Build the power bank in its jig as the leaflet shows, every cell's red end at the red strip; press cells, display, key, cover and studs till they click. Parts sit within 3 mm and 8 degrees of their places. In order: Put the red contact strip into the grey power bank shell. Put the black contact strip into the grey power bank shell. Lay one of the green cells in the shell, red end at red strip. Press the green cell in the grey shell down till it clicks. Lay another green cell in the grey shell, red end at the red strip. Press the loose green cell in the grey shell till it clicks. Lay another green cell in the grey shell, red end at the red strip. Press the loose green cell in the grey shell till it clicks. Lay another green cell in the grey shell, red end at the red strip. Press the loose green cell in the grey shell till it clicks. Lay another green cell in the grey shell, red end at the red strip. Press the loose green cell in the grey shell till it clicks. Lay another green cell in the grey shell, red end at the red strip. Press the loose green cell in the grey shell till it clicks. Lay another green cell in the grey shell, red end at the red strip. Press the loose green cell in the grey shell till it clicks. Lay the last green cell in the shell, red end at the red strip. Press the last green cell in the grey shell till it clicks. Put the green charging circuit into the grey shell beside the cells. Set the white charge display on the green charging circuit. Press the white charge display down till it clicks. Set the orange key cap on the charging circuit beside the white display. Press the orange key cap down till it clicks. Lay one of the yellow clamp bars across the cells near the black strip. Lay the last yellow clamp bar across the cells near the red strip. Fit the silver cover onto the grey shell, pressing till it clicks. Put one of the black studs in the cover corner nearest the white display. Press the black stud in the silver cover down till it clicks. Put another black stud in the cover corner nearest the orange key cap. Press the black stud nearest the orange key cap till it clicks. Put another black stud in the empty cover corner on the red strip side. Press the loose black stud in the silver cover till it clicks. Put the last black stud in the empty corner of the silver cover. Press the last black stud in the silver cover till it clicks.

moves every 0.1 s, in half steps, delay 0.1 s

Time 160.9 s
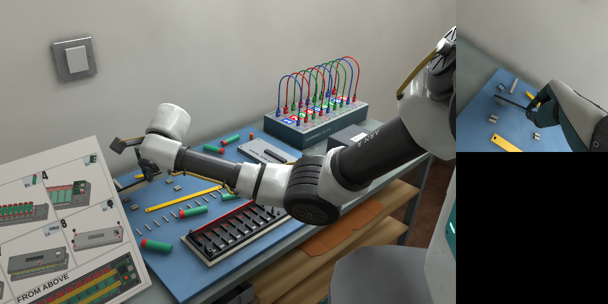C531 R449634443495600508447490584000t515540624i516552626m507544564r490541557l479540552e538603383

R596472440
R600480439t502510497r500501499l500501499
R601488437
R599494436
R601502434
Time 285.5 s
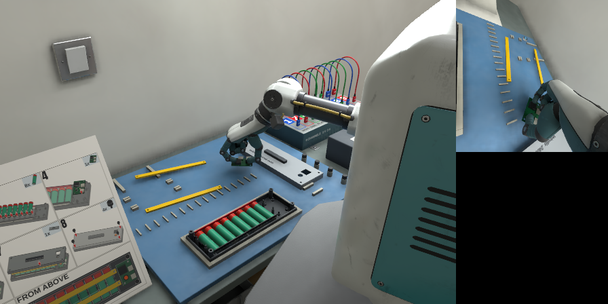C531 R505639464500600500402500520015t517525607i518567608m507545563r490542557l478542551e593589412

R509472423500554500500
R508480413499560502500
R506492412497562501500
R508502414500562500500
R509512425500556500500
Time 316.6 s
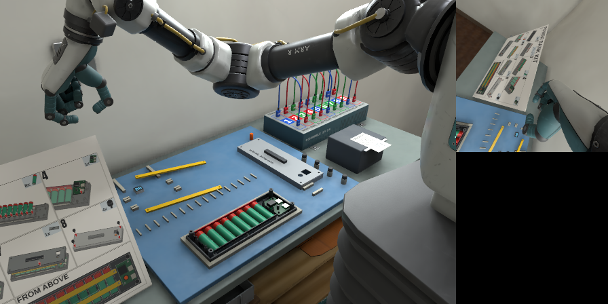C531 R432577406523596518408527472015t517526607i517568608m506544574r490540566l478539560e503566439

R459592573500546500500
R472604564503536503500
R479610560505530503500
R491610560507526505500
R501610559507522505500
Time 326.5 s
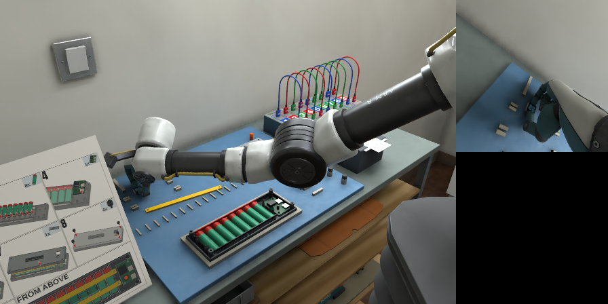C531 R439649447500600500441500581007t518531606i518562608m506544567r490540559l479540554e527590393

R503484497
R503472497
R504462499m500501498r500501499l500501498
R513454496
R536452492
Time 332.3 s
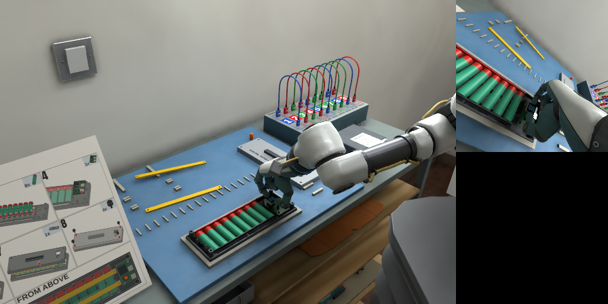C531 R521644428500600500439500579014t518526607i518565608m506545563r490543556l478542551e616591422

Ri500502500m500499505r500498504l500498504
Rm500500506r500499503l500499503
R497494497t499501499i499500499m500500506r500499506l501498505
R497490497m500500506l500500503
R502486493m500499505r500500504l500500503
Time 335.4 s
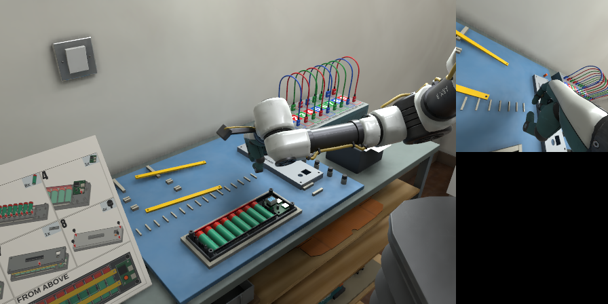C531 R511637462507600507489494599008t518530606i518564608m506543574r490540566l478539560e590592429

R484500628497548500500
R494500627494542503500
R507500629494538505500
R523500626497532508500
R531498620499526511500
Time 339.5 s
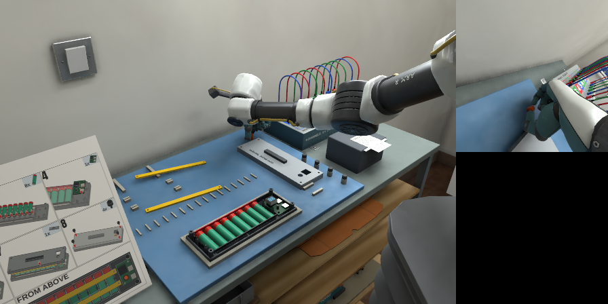C531 R514647512500600500537500593004t518533606i518560608m506543574r490540566l478539560e562586430

Ri500495500
Ri500499500
Rt500500499i500498498m500500499r500500499l501500499
Rt501501498m500500497r500500497l501501497
Rt501503498i501496498
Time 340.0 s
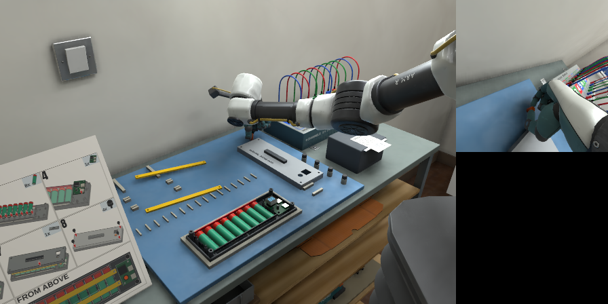C531 R514646512500600500537500593001t517534606i518557608m506543574r490540565l479539559e563586430

Rm500500497r500500497l501500497
Rm500500497r500500497l500500498
Rt500502500m500500497l500500498
Rt500501500i500497499m500500497r500501498l500501499
hold
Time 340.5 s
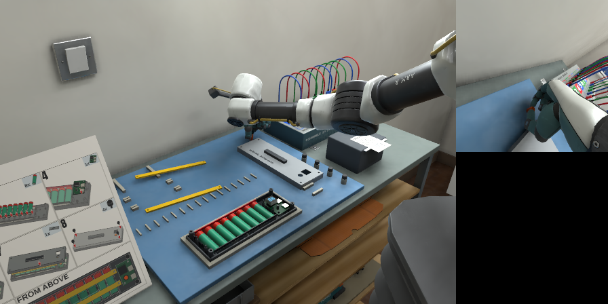C531 R514647512500600500537500593001t518534606i519556608m506543569r490540561l479540555e563586430

R503492497
R503484497m500500501r500501500
R503474497
R502462496
R496452487501496499500
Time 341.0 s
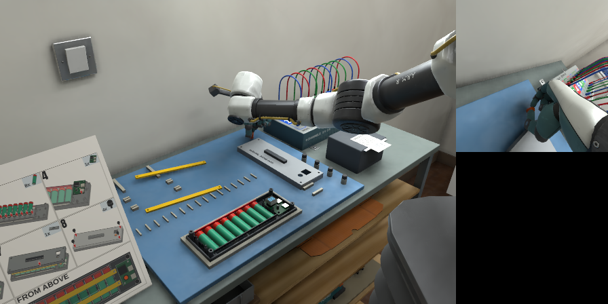C531 R515643512500600500537500593001t518534606i518556608m506543568r490541560l479540555e565585432

R491446470503490497500
R483446443503482494500
R478446414502474490500
R479452391501468489500
R483464380499468487500t500503499i501496498
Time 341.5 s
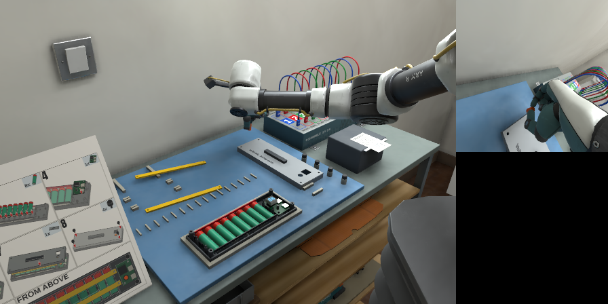C531 R511632500504600503524496597001t518534606i518556608m506543568r490541560l479540555e578583436

R486476378501470489500m500501499
R487484376500472492500t500504499i501495498m500501498r500500499l500500499
R487490373503470497500
R490492374504470502500r500501498
R499500374504466507500m500500499
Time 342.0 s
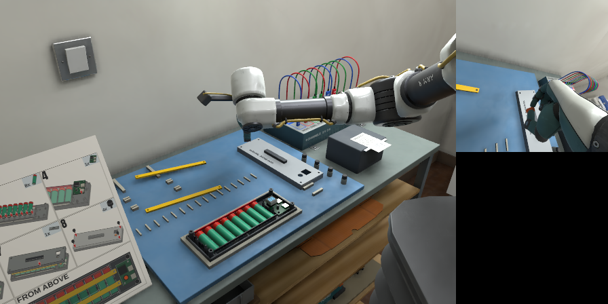C531 R508627467509599508496492600001t518534607i519556609m506544566r490542559l478540554e586589432

R509508376504462510500
R524520381501456510500
R536530388497450506500
R549534396491448502500
R557536399486448499500
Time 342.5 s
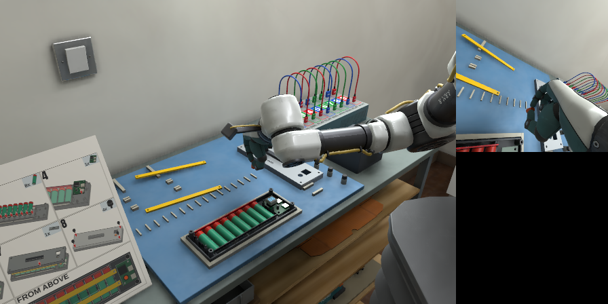C531 R513631442500599510464490593001t518534607i519556609m506544566r490542558l478540554e605593425

R554530410485456498500
R541524430486468497500
R523514454490480498500
Rt501503498i501496497
Ri500497498m500500501r500500501
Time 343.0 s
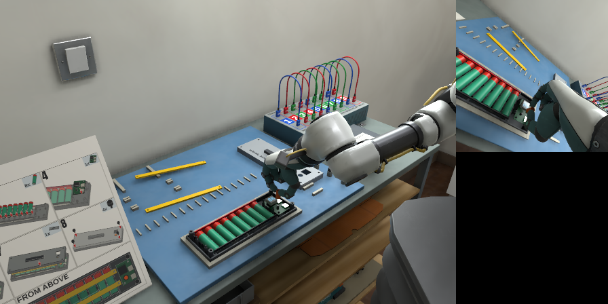C531 R525637425499600501439499579001t518534607i519556609m506544566r490542558l478540553e617583428

Rt500503499r500499501
R497500497m500500502r500499501l501500501
hold
hold
hold
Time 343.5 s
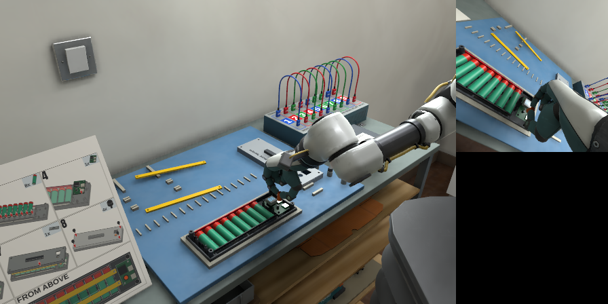C531 R525638425499600500438500579001t518534607i518556609m507544567r490541560l479540554e617583428

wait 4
R494500497
R492502497
hold
hold
hold
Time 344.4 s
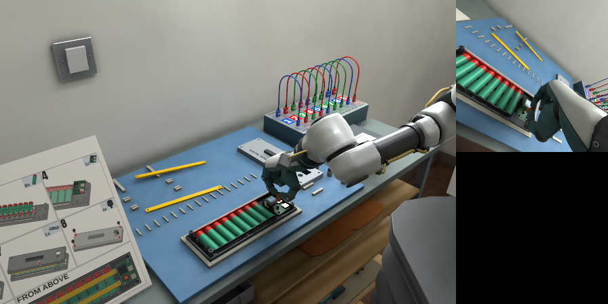C531 R524638425499600500438500579001t518534607i518556609m507544567r490541560l479540554e617585426

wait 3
R499506496
R500514494501500501500
R500516494
R499512496
R497510497
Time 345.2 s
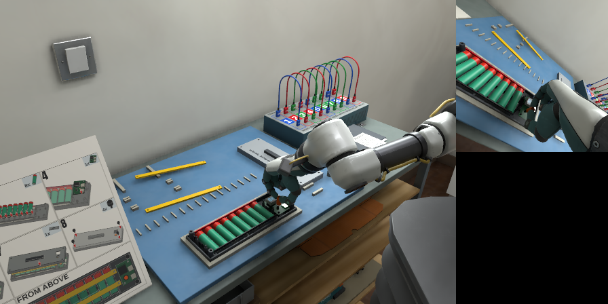C531 R524641424499600500438499579001t518534607i518556609m507544567r490541560l479540554e619590421

R496508498
hold
hold
hold
Rt500501500i500498499
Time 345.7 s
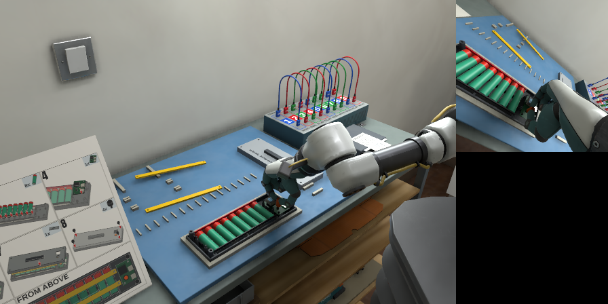C531 R524642424499600501438499579001t517534606i518556608m507544567r490541560l479540554e619591420

Rt500499500i500499500
Rt500498500i500502500
Rt500496500i499505500
Rt500495501i499505500
Rt500499500i499505500m500500502r500500502l500500502
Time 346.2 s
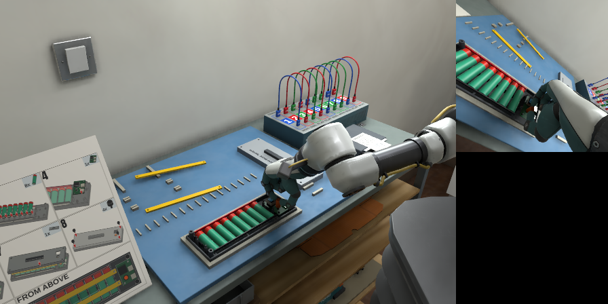C531 R524642425499600500438499579009t517529607i518561609m507544568r490541560l479540554e620591419

Rm500499503r500500503
Rm500499505r500500503
R497496497i500500499l500500502
R497488497r500500502
R502484493m500500502l500500502
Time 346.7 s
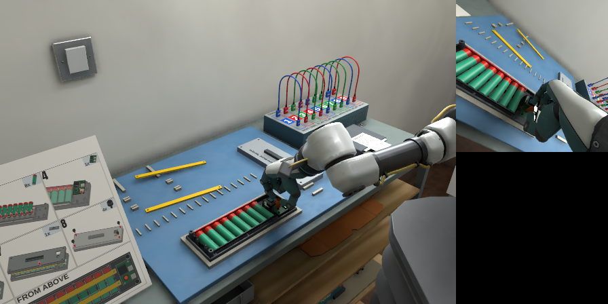C531 R524641424499600500438499579008t517531607i518563608m507543573r490541563l478540557e619591420

R508484488r500500502
R512490484l500499501
R511496485501500499500r500499501
R508506488
R505516493r500499501l501500501
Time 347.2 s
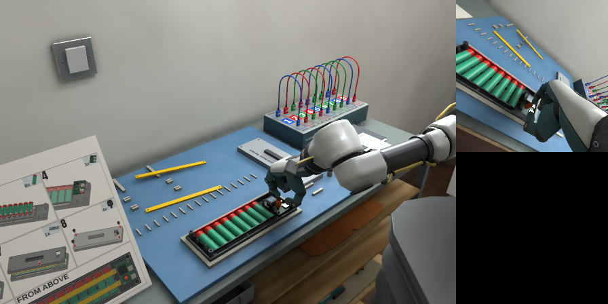C531 R527640422499600501438499579007t517531606i518563608m507543574r490540566l478539559e622591418

R503524497499500499500
R503528497497500497500
R506530497497502494500
R506528497i499501504
Ri499501506
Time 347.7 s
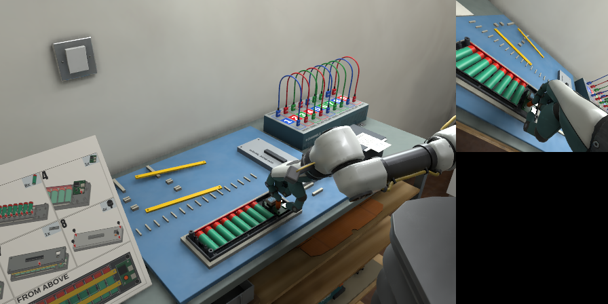C531 R527642422499600501439498579007t517531606i518563603m507543574r490540566l479539560e622594414

Ri499501507
Ri499502508
R506522497
R503504497497500494500i498503509
R500484497497500497500
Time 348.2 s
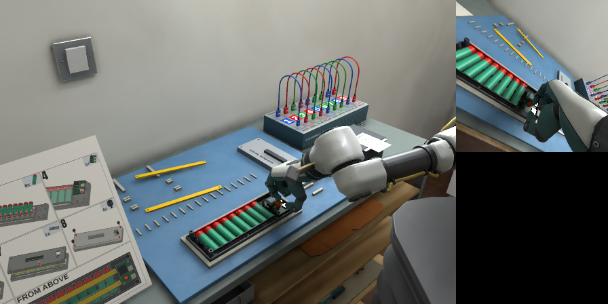C531 R527641422499600501439498579007t517531606i518562608m507543574r490540566l479539560e622593415

R499476499499500499500i499504507
R497474500
R497480497i500500498
Ri501498495
hold
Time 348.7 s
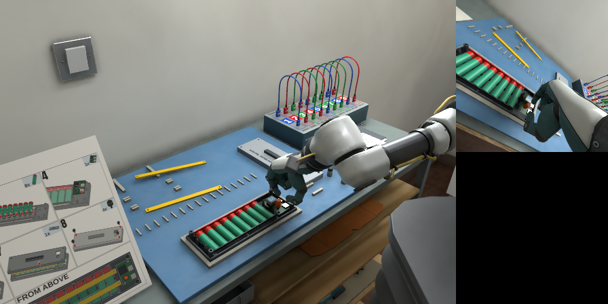C531 R527637422499600501439499579008t517531606i517564610m507543574r490540566l479539560e621587423

Ri500499497
hold
B503503497
B512511487
B523521474
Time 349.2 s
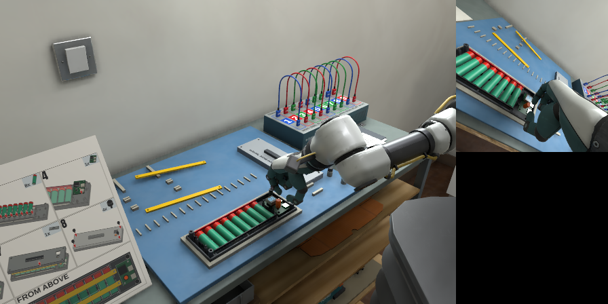C531 R527637422499600500441499580007t517531606i518563608m507543574r490540566l479539560e620587420

B533530463
B538534459
B538534460
B533529465
B522520475
